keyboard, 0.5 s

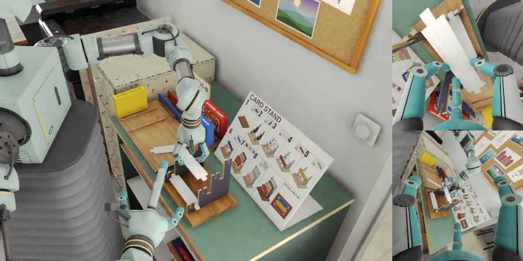R -89 652 548, 11 11 99, 96 -25 -7, 142, tips 0 -82 147, 71 41 147, -71 41 147. L -9 842 860, -1 100 1, -85 0 -52, 39, tips 0 36 147, 18 -15 144, -18 -14 144. Base. Camera 1017, 1 64 77, 100 -1 0

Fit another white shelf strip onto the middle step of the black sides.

L> f22 x15
